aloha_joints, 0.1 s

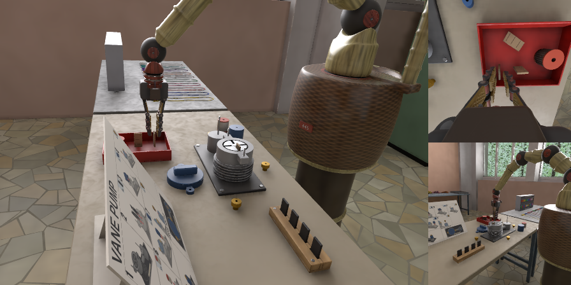R joints 25 49 30 61 1 40 -98, 670 -294 66, 1 0 -100, 96 -30 1, 18. Torso joints 357. Base. Camera 1084 655 515, -53 -73 -43, -83 56 7
[0.434, 0.858, 0.521, 1.059, 0.011, 0.693, -1.713, 0.14, 0.357, 0.000, 0.000, 0.000]

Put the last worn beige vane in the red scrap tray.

[0.431, 0.813, 0.521, 1.088, 0.011, 0.707, -1.709, 0.14, 0.357, 0.000, 0.000, 0.000]
